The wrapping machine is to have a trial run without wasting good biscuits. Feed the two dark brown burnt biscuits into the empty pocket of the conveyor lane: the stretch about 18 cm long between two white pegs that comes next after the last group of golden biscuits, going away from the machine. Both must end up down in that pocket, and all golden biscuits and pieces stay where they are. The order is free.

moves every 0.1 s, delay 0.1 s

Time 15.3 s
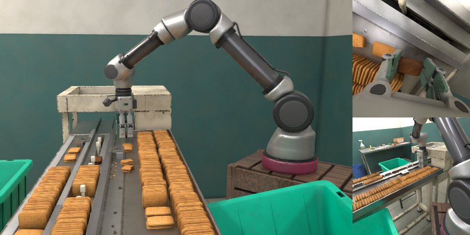C512 R447584591500600500467500594057

R493459471500505500500
R487466461500506500500
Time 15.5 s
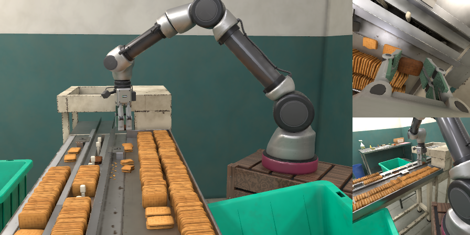C512 R447576586500600500470500595057

R482476454499507500500
R478488450499507500500
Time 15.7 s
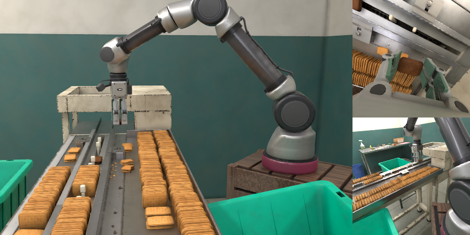C512 R444569578500600501474499597057

R476495449499507500500
R477498450499506501500
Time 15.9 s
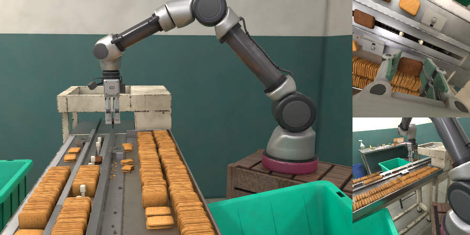C512 R439568567501600501479500598057

R479499454499506501500
R482499460500504501500
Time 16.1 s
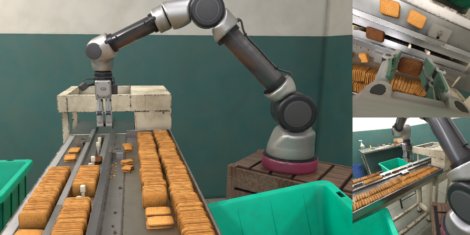C512 R434568557500600500484500599057

R485501467500502500500
R489503476
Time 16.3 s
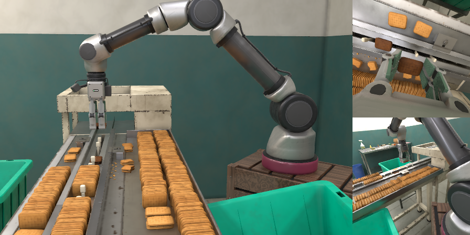C512 R430568549500600501486499599057

R493506485
R497505492499500501500
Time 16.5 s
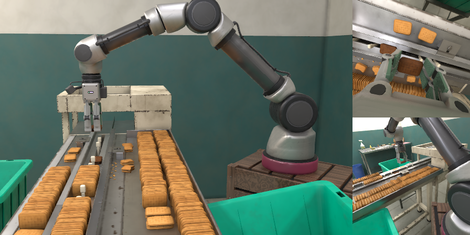C512 R428569544501600501487499599057

R500504497
hold
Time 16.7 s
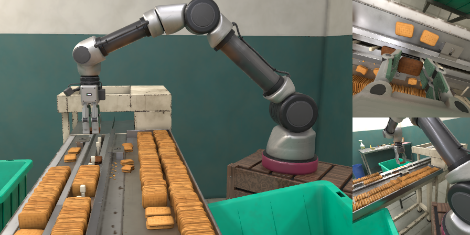C512 R427571543500600500487500599057

R501500500
hold
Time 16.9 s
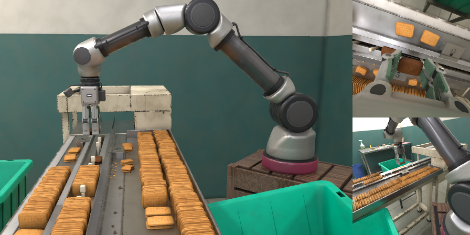C512 R427571542500600500487500599057

hold
hold
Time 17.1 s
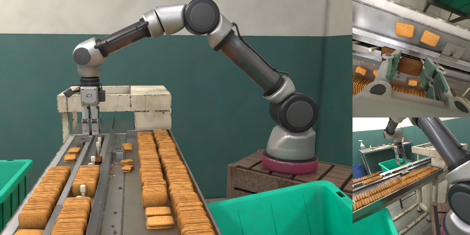C512 R427571542500600500487500599057

R506505500
R509513501
R510523501
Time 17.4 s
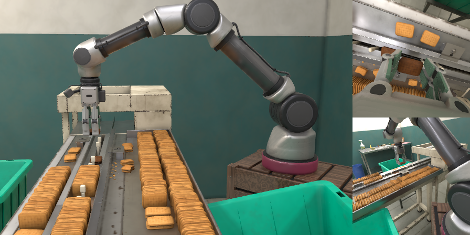C512 R428572542500600500487500599057

R508529501
R505530500
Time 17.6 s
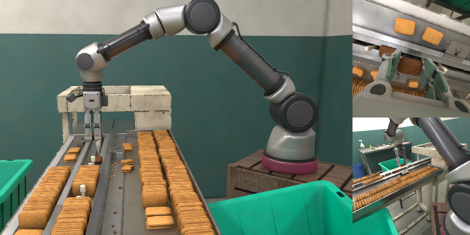C512 R430577543500600500487500599057

R503526500
R502519500
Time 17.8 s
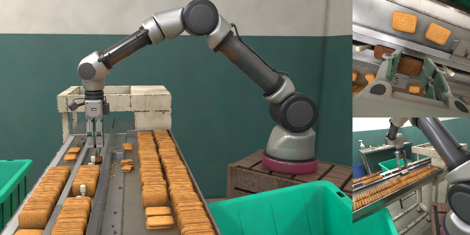C512 R431584543500600500487500599057

R502513501
R501506501
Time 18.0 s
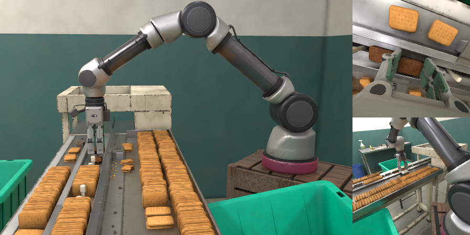C512 R431589543500600500487500599057

R501502500
R501500500
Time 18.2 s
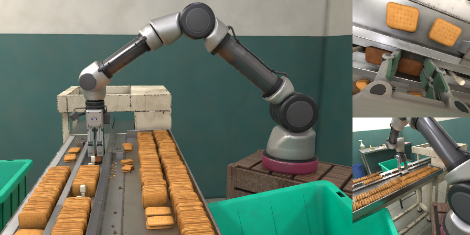C512 R431591543500600500487500599057

hold
hold
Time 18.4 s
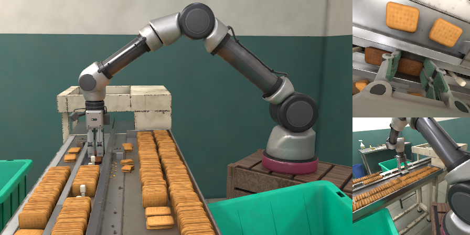C512 R431591543500600500487500599057

R502499500500500500510
R502499500500500500504
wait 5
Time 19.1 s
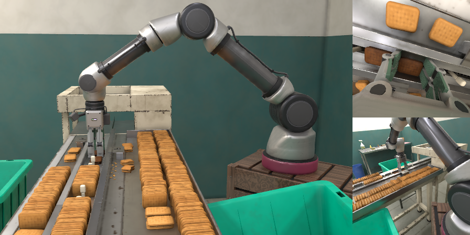C512 R431591543500600500487500599057

hold
hold
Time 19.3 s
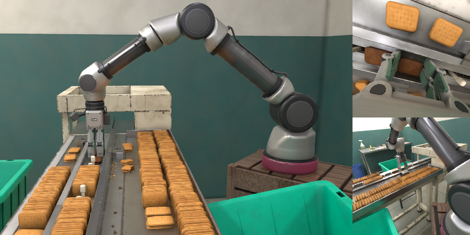C512 R431591543500600500487500599060

hold
R501492500
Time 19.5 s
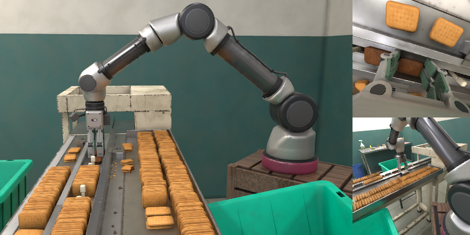C512 R431591543500600500487500599061

R501483500
R501472500
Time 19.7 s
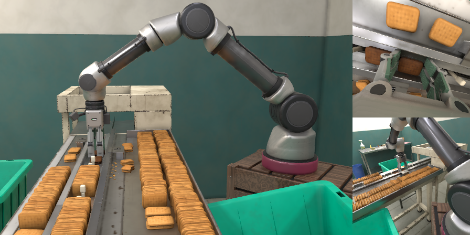C512 R431590543500600500487500599061

R501462500
R501453500
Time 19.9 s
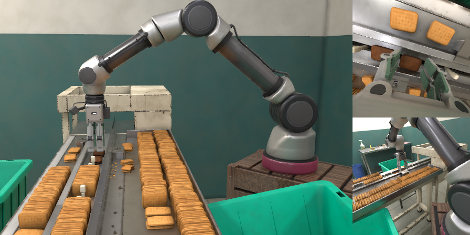C512 R431584543500600500487500599061

R501445501
R501447501
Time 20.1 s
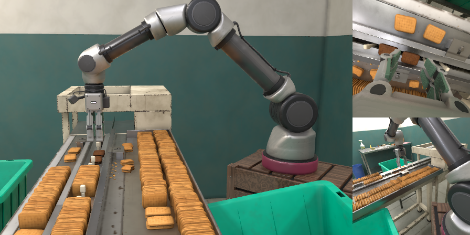C512 R431574543500600500487500599061

R501456500
R501469500
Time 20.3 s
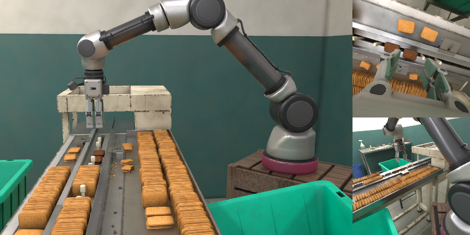C512 R431563543500600500487500599061

R501478500
R501487500
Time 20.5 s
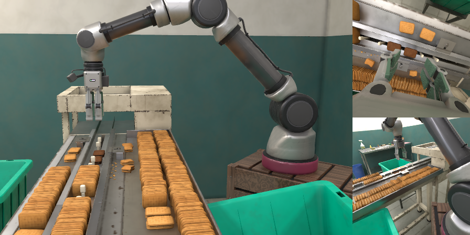C512 R431558543500600500487500599061

R502494500
hold
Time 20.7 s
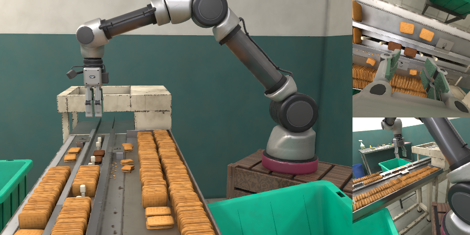C512 R431556543500600500487500599061

hold
hold
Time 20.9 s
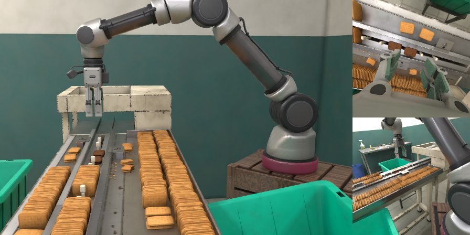C512 R431556543500600500487500599061

hold
hold
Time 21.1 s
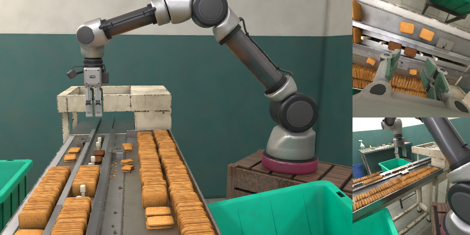C512 R431556543500600500487500599061

hold
hold
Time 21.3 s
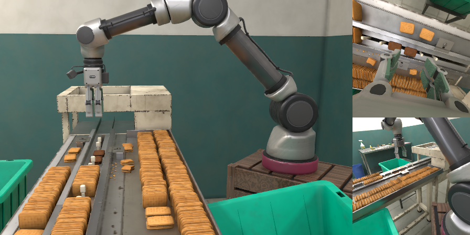C512 R431556543500600500487500599061

hold
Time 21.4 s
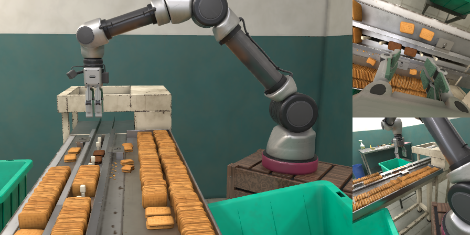C512 R431556543500600500487500599061

hold
hold
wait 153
done
